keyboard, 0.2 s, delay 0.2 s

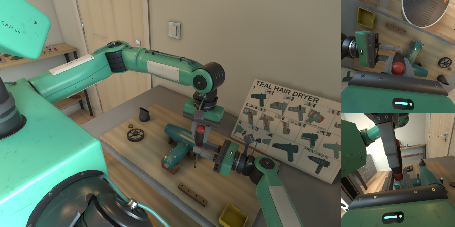R 104 475 472, -87 0 49, 49 1 87, 26. L 103 429 472, 0 100 -1, -87 0 49, 29. Base. Camera 651, 1 58 81, 100 -2 0

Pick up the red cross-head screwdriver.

R> z30 L> x29
